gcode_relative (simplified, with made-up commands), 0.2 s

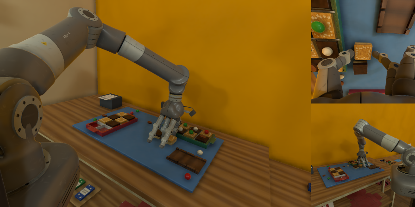R 500 -388 47, -3 2 -100, -78 63 3, 52, tips 0 -39 176, 30 122 160, 0 37 178, -30 124 157. Base. Camera -200 -232 437, 94 -10 -32, -8 -99 9

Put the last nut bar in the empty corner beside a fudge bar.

G91 G1 X0.0 Y0.0 Z0.0 A0.0 B0.0 C0.0 S42.7
M100 (thumb) 0.0 2.7 0.0
M100 (middle) 0.0 -3.1 0.1
